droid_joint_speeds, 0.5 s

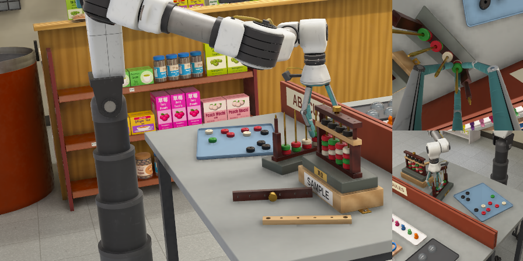R joints 68 32 -83 96 71 -88 30, 590 -110 931, 0 0 -100, 83 56 0, 22, tips 0 -19 199, 15 9 199, -14 8 199. Torso joints 485. Base. Camera -75 -1769 1468, 18 95 -28, 98 -20 -8

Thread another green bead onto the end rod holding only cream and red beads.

[0.00, 0.00, 0.00, -0.01, 0.00, 0.00, -0.01, 0.86, 0.000, -0.021, 0.005, 0.024, 0.016, 0.009, -0.027, 0.016, 0.009, 0.000, 0.000, 0.000, 0.000]
